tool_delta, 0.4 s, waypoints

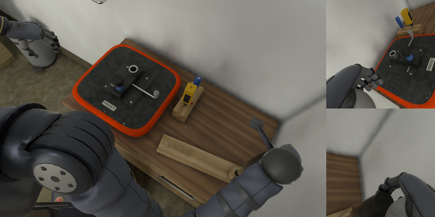R 362 600 118, 0 100 0, 94 0 35, 38, tips 15 21 124, 24 74 125, 6 73 125, -10 42 56, -22 41 51. L -401 602 505, 9 99 4, -92 10 -37, 61, tips 15 -9 125, 21 -85 126, 4 -85 125, -12 -86 122, -27 -88 109. Base. Camera 902, 5 90 43, 100 -6 0

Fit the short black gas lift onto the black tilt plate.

R583457476501500479485t503534488i498482496m499482494r500502499l500500500 L499501500500500500500t500500500i500499500m500500500r500500500l500500500 B500500500
